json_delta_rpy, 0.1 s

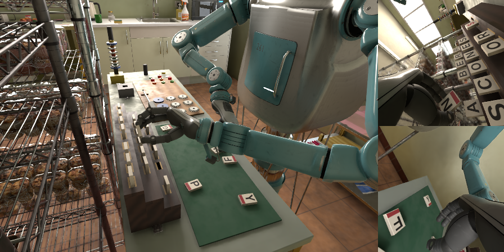R 313 85 89, 38 22 -90, -8 97 21, 39, tips 15 20 125, 21 73 125, 4 74 126. L 547 108 201, 98 1 -17, -8 91 -41, 28, tips 15 -23 124, 21 -67 125, 4 -66 125. Base. Camera 597 563 501, -30 -79 -53, -94 33 3

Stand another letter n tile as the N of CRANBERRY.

{"right": {"position": {"x": -8.1, "y": -2.4, "z": -6.0}, "rotation": {"roll": -1.3, "pitch": 3.1, "yaw": -1.4}}, "left": {"position": {"x": 5.2, "y": -9.1, "z": -3.8}, "rotation": {"roll": 3.3, "pitch": -2.7, "yaw": 0.1}, "grip": 0.14}}
